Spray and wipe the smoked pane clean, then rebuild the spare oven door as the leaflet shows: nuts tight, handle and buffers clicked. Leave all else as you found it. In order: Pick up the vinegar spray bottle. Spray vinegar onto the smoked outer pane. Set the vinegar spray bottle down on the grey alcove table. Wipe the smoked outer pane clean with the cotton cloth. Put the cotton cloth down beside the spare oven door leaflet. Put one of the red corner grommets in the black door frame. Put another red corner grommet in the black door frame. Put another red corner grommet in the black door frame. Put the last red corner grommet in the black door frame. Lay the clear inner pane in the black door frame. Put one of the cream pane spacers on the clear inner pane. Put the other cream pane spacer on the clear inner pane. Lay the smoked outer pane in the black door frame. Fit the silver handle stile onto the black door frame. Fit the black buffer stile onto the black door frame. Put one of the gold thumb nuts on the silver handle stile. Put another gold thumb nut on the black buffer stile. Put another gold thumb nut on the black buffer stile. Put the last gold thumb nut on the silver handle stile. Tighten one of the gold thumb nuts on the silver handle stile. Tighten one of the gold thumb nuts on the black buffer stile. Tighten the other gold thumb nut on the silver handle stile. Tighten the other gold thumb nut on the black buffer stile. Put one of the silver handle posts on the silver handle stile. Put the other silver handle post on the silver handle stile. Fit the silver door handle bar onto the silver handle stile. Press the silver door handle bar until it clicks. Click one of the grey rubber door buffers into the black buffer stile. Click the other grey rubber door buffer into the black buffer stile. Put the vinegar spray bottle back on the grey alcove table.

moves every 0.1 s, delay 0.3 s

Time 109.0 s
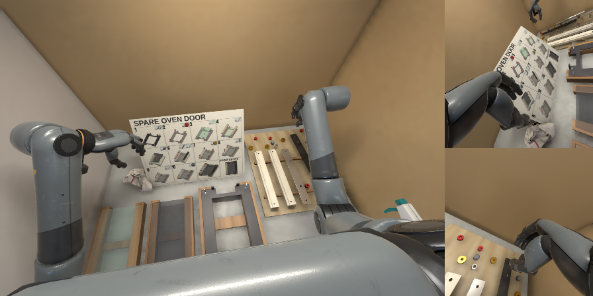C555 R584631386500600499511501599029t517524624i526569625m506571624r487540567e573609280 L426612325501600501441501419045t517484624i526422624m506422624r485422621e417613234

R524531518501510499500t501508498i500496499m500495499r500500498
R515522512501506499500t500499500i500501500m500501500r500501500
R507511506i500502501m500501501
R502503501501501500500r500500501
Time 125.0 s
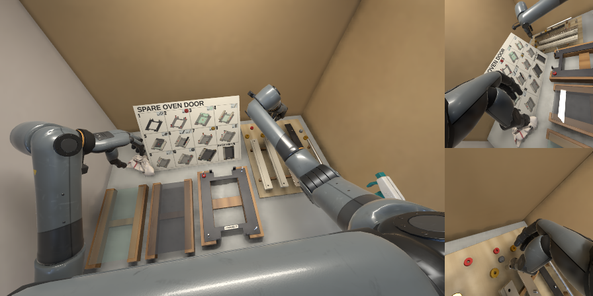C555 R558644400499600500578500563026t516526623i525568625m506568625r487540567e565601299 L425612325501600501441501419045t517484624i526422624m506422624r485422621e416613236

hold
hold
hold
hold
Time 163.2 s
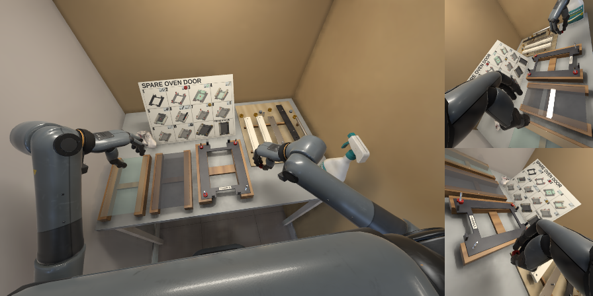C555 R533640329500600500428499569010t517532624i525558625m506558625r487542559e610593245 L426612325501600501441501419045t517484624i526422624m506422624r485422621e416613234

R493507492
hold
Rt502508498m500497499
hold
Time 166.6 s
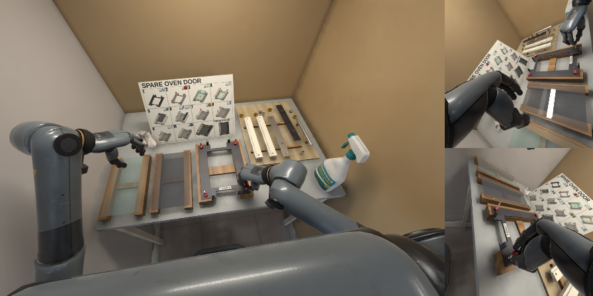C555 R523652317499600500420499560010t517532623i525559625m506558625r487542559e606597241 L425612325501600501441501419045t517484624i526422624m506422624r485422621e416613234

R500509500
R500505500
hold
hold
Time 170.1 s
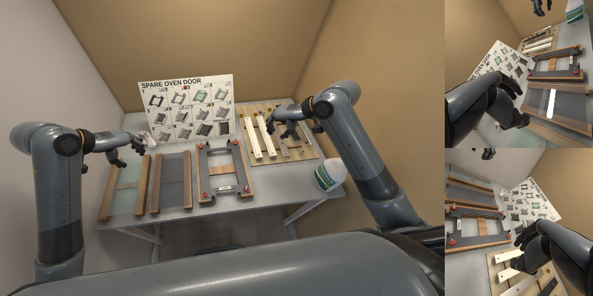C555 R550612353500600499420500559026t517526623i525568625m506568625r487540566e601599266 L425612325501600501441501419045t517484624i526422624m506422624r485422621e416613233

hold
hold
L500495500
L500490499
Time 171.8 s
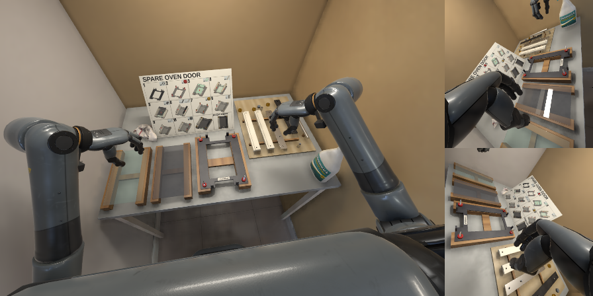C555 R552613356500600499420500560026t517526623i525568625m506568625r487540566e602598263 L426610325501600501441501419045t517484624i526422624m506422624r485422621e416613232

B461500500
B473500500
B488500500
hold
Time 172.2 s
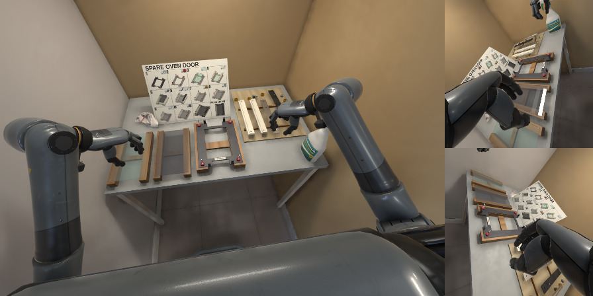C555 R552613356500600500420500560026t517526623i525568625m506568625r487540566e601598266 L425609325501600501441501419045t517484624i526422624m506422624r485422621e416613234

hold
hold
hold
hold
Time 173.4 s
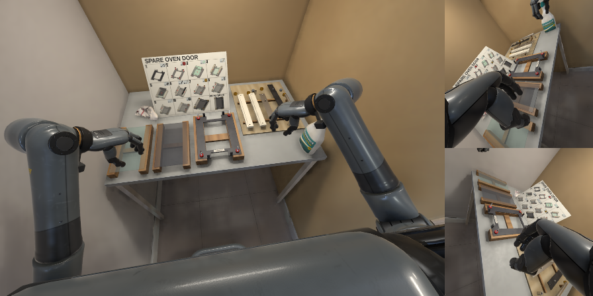C555 R552613356500600500420500560026t517526623i525568625m506568625r487540566e601600266 L426610325501600501441501419045t517484624i526422624m506422624r485422621e416614234

R500519500e500520500 L500519500e500520500
R500519500e500520500 L500520500e500520500
R500520500e500520500 L500520500e500520500
R500519500e500520500 L500519500e500520501
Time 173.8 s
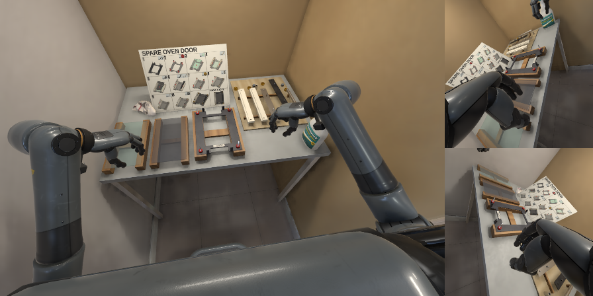C555 R552615356500600500420500560026t517526623i525568625m506568625r487540566e601600266 L426611325501600501441501419045t517484624i526422624m506422624r485422621e416614234

R500519500e500520500 L500519500e500520500
R500520500e500520500 L500520500e500520500
R500520500e500520500 L500520500e500520500
R500518500e501519501 L500518500e500520501
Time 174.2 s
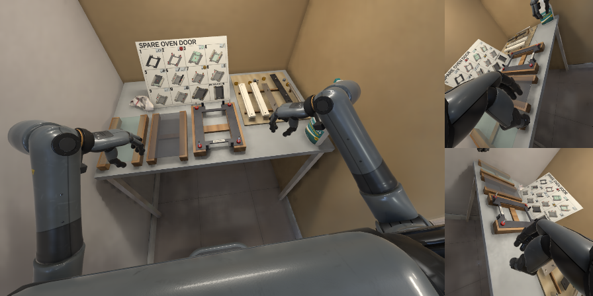C555 R552614356500600500420500560026t517526623i525568625m506568625r487540566e601600266 L426611325501600501441501419045t517484624i526422624m506422624r485422621e416614234

R500514500e501519502 L500514500e499520504
R500507500e501512502 L500507500e499513503
hold
L500500499
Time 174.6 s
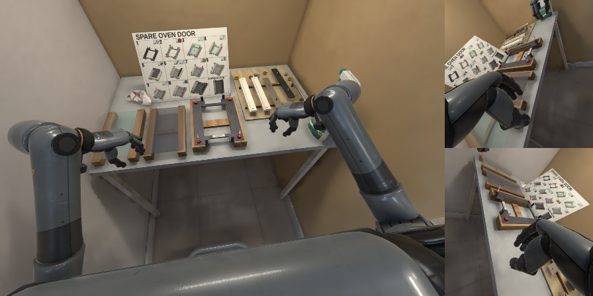C555 R552614356500600500420500560026t517526623i525568625m506568625r487540566e601600266 L426611325501600501441501419045t517484624i526422624m506422624r485422621e416614235

hold
hold
hold
Lt500501500i500498501
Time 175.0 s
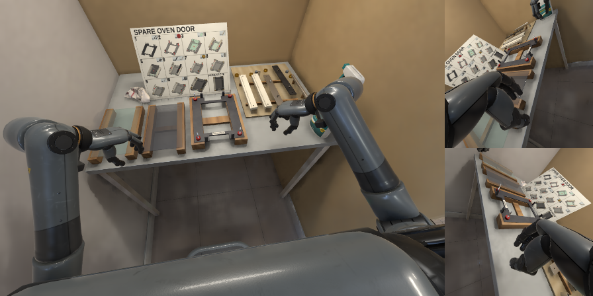C555 R552613356500600500420500560026t517526623i525568625m506568625r487540566e601598267 L426610325501600501441501419045t517484624i526422624m506422624r485422621e416613235

Lt500508501i501491502m500495501r501507498
Lt500518501i501484502m500485502r502526485
Lt500525499i502477499m500476501r502535466
Lt500521497m500476499r502528453
Li501488497r500512462
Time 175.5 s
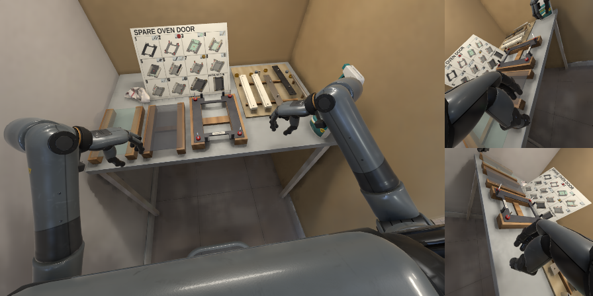C555 R552613356500600500420500560026t517526623i525568625m506568625r487540566e601598267 L426610325501600501441501419054t517488624i527416626m506420625r485427620e416613235

Lr500503483
Lr500501494
Li500501500m500501500r500500497
L496501499503497499500t500495502i499506502m500506500
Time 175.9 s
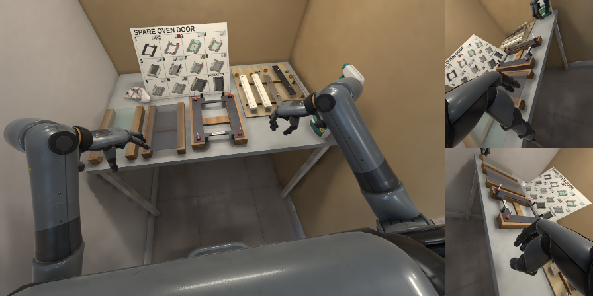C555 R552613356500600500420500560026t517526623i525568625m506568625r487540566e601598267 L426610325501600501441501419096t517512622i529395624m506394625r487460571e416613235

L491503498509493498500t500489502i499511501m500512500
L483505496517487496500i499514501m500512500
L475508494525481493500t500489500m500512500
L469511493530477492500t500490500i499510500m500512500e544498432
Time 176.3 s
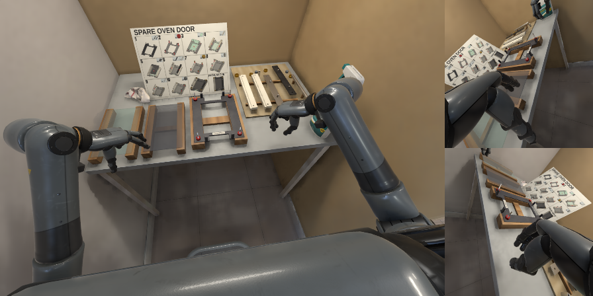C555 R552613356500600500420500560026t517526623i525568625m506568625r487540566e601598267 L424610325502600505443505418096t517510623i529397625m506397625r487460567e418614230

L466512492533474492500t500490500i499510500m500512500e535485426
L466513493533474492500t500488500i499510500m500512500e526478434
L468515495532475492500t500489500i499510500m500512500e515477449
L473519500527479494500t500490500i499511500m500512500e502483469
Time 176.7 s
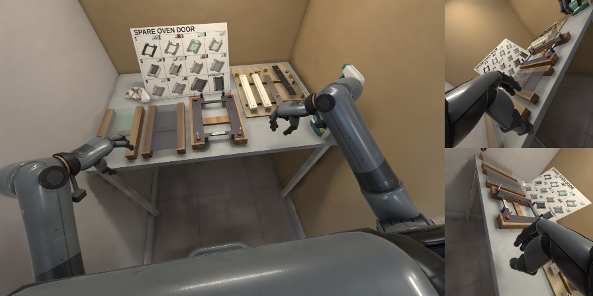C555 R552613356500600500420500560026t517526623i525568625m506568625r487540566e601598267 L413613324504590542471542414067t517496624i527413625m506413625r487460567e434613204

L479526508520484496500t500491500i499511500m500507500
L486528514512490497500t500490500i499507500m500505500
L492525514505495498500t500498499i500504499m500503499
L496516510t501487497i499509498m500510498r500499498
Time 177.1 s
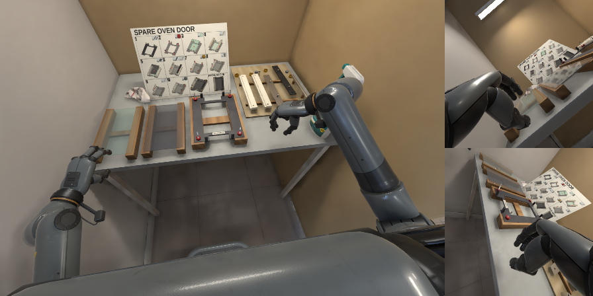C555 R552613356500600500420500560026t517526623i525568625m506568625r487540566e601598267 L400619324492564576503576436040t517484624i526426625m506427625r487460567e435606190

L499506504t500497500i500501500m500502500r500499500
Lt500493499i500503499m500502499r500500499
Lt500503501i500496501m500496501r500500501
Lm500498501
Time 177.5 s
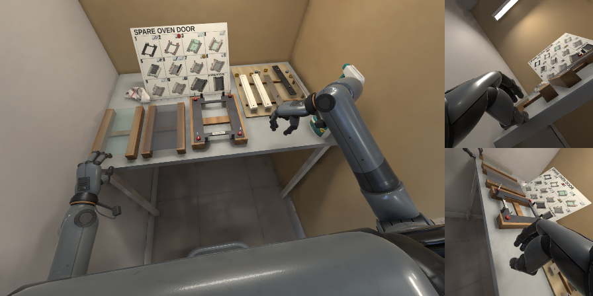C555 R552613356500600500420500560026t517526623i525568625m506568625r487540566e601598267 L396628329488559580509581442022t517473622i525435624m506435623r487460566e428605192

L500500505t500503501r500500501
L499501513i500499500
L497501517
L497501517
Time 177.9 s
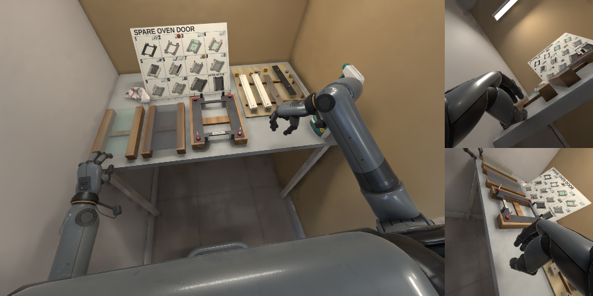C555 R552613356500600500420500560026t517526623i525568625m506568625r487540566e601598267 L396628329488559580509581442025t517474623i525432625m506432624r487459566e429606193

L497500516500500501500
L497500516
L498500512
L499500505
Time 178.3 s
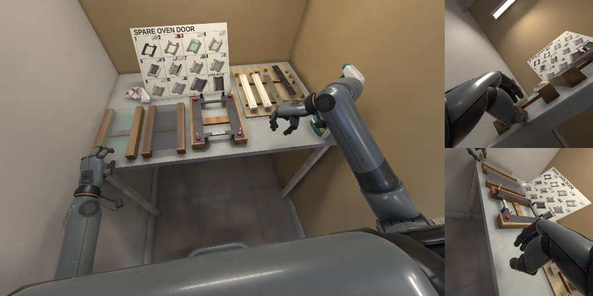C555 R552613356500600500420500560026t517526623i525568625m506568625r487540566e601598267 L395629336488559580509581442026t517475624i525432625m506432625r487460567e431611201

hold
hold
hold
hold
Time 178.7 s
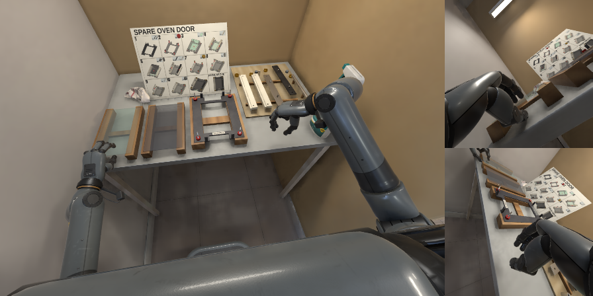C555 R552613356500600500420500560026t517526623i525568625m506568625r487540566e601598267 L395629340487559580508581442026t517475624i525432625m506432625r487460567e432613205

Lt500497500i500503500m500503500
Lt500494500i500505500m500505500
Li500505500m500505500
Lt500495500i499505500m500506500
Lt500495500i499505500m500506500
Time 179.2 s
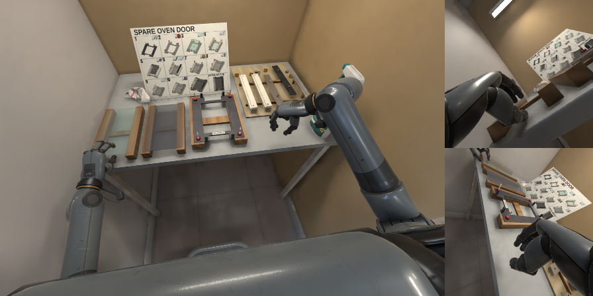C555 R552613356500600500420500560026t517526623i525568625m506568625r487540566e601598267 L395629340487559580508581442024t517473624i525433625m506433625r487460567e432613205

Li500501500m500500499
Lt500495500
Lt500495500m500499499
Lt500495500
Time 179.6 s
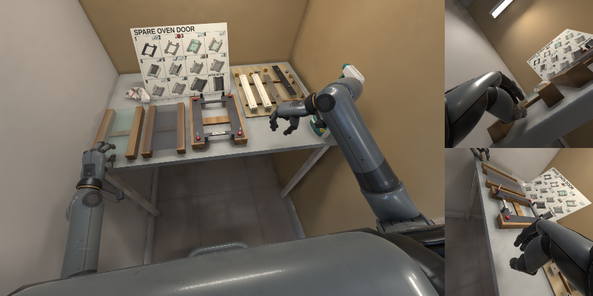C555 R552613356500600500420500560026t517526623i525568625m506568625r487540566e601598267 L394628340487558580508581442012t517467624i525438625m506438626r487460567e432613205

Lt500499499i500502499
Lt501487495i499509497m500507497r500500499
Lt503474488i499516495m500514494r500500497
Lt505466482i498520492m500518491
Lt505468483r500500497
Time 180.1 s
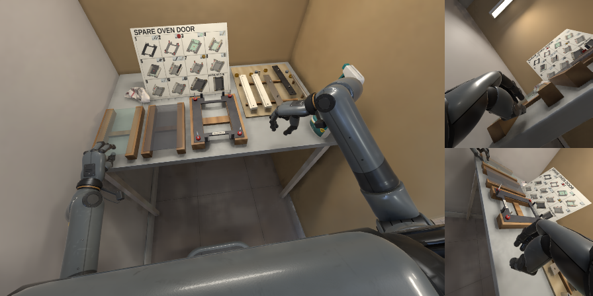C555 R552613356500600500420500560026t517526623i525568625m506568625r487540566e601598267 L395628340487559580508581442009t517462623i525438625m506437625r487460566e432612205

Lr500500497
Lt505470485
Lr500500497
hold
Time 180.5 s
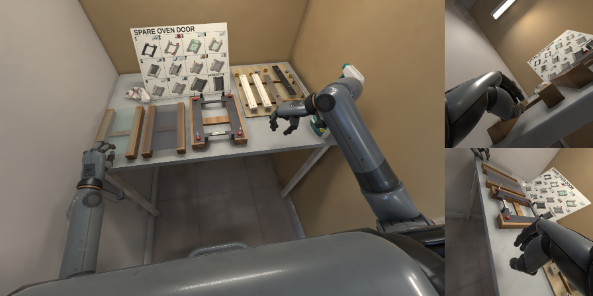C555 R552613356500600500420500560026t517526623i525568625m506568625r487540566e601598267 L395628341487557581508582444005t517459622i525439624m506437624r487459563e430612204

Lm500518491r500500497
hold
hold
L499490502r500499498
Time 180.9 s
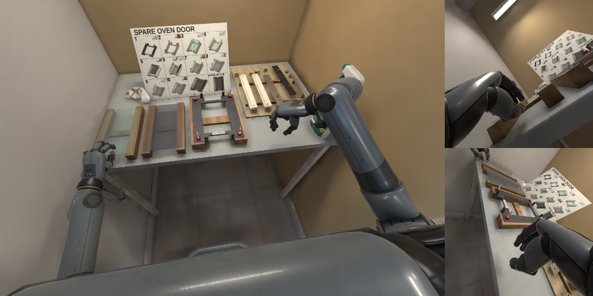C555 R552613356500600500420500560026t517526623i525568625m506568625r487540566e601598267 L395628340487557581508582444005t517460622i525439624m506437624r487459559e429611204

L499477504
L499464506e537513524
L499457510t504473486r500498499e524510525
L497453514498499499500e508507527
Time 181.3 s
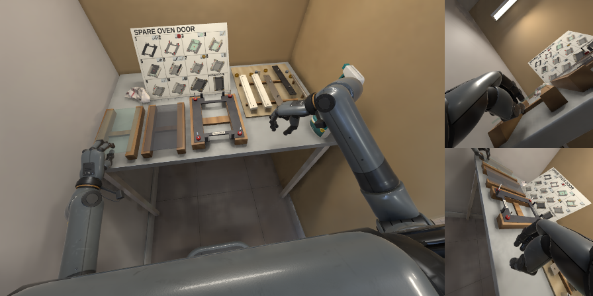C555 R552613356500600500420500560026t517526623i525568625m506568625r487540566e601598267 L395623341487557581508582444002t517458622i525440624m506438624r487459557e435614206

L497453518e495506528
L497455522e484504530
L496456526e476502532
L496458529e471499534
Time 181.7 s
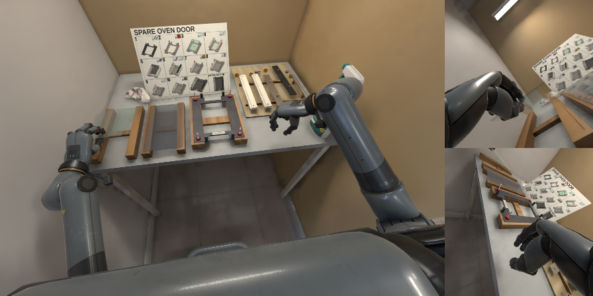C555 R552613356500600500420500560026t517526623i525568625m506568625r487540566e601598267 L394604346488559580509581442000t516456621i525442624m506442622r486457556e439617217

L496460530e476497539
L497459529
L497457526t505476487i499518492
L498454519
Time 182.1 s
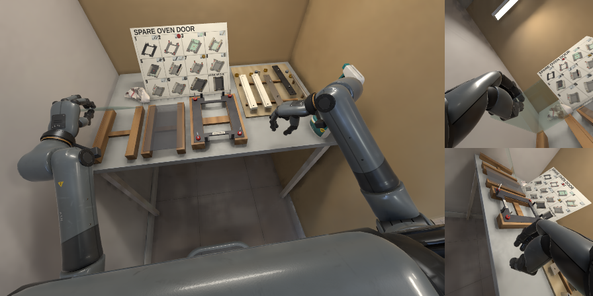C555 R552613356500600500420500560026t517526623i525568625m506568625r487540566e602598267 L392586359488559579509580441000t516455621i525441624m506441623r486457556e428617232

R500500499 L501453511t505477488m500516491
L508457505
L517466502
L531479503
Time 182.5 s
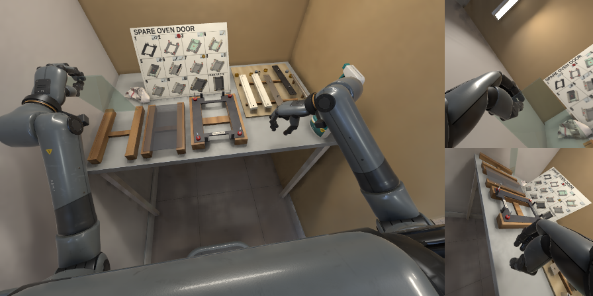C555 R552613356500600500420500560026t517526623i525568625m506568625r487540566e601598267 L391567368488560579510580441000t516454620i525441624m506440624r486457556e421613249

L543490505t506478489m500517491e515502507
L548496506e509502501
L549498506e508502501
L549499507e504500503
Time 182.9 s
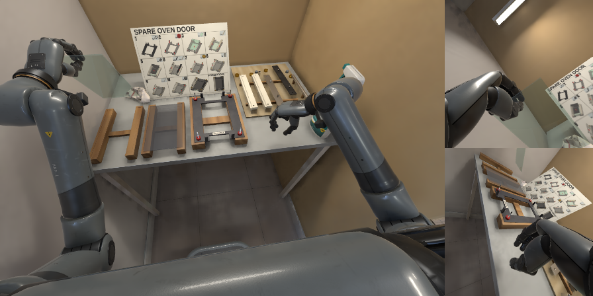C555 R552613356500600500420500560026t517526623i525568625m506568625r487540566e601598267 L403558370488559579510580441000t516454620i525441624m506440624r486457556e425612256

L550499507e499498504
L550499507e505499508
L549499506501501500500e507498511
L549498506e502496513
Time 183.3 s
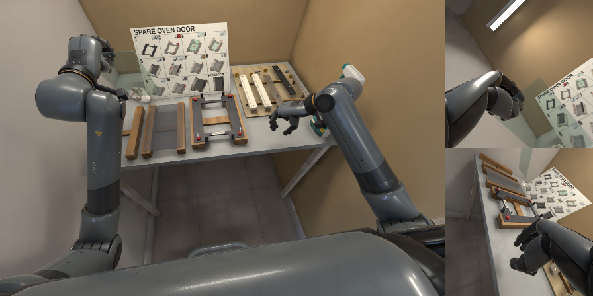C555 R552613356500600500420500560026t517526623i525568625m506568625r487540566e601598267 L425558373487559580510581441000t517454620i525441624m506440624r486457556e426612258

L549498506e500493515
L548499506e500491518
L549499507e505491520
L549499507t505479490i498519492m500517490e506489522
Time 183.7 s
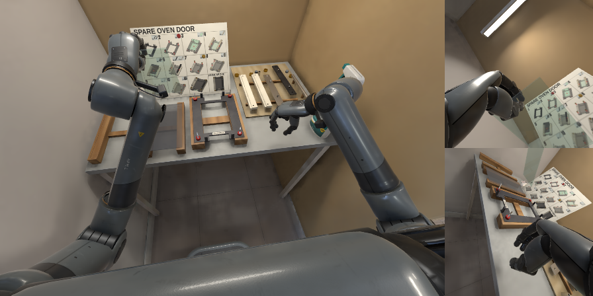C555 R552613356500600500420500560026t517526623i525568625m506568625r487540566e601598267 L447557376488559580509581442000t517454620i525441624m506440624r486457556e428610264

L549498506e503486525
L549498506e504483526
L547499506e506481527
L544503506e508482524
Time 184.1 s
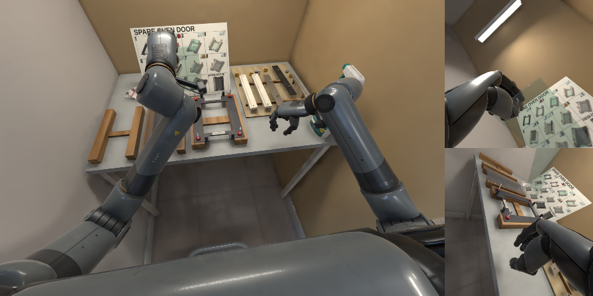C555 R552613356500600500420500560026t517526623i525568625m506568625r487540566e601598267 L469557380488559580509581442000t517455621i525441624m506441624r486457556e430604274

L539508505e506485519
L528516503e501490511
L516524501e497497502
L506525500e496503496
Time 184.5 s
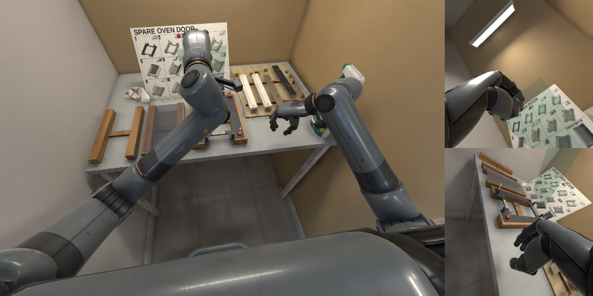C555 R552613356500600500420500560026t517526623i525568625m506568625r487540566e601598266 L488559383488559580509581442000t517455621i525441624m506441624r486457556e433597284

L501520500e497505494
L500511499e498503496
hold
L500499499501500501500
